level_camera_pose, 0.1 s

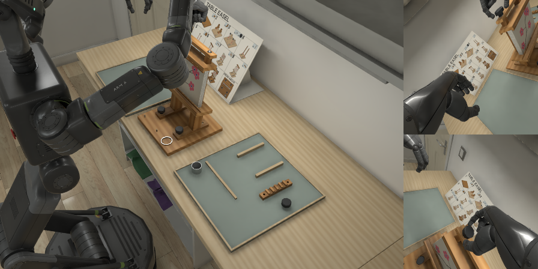R -48 652 1202, -14 99 -4, 44 10 89, 21, tips 12 22 124, 19 72 125, 7 45 70, -10 42 61, -22 41 57. L -257 696 1434, 0 100 0, -100 0 -3, 37, tips 15 -21 124, 21 -73 125, 4 -73 125, -12 -73 122, -27 -75 109. Base. Camera 1887, 0 70 71, 100 0 0
R488663551486599496544510589021t500500500i500500500m500500500r500500500l500500500 L436674608500600500400500497037t500500500i500500500m500500500r500500500l500500500 B500500500

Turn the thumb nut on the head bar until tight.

R488663551486599496544510589010t484508500i515492500m500500499 Li500501500
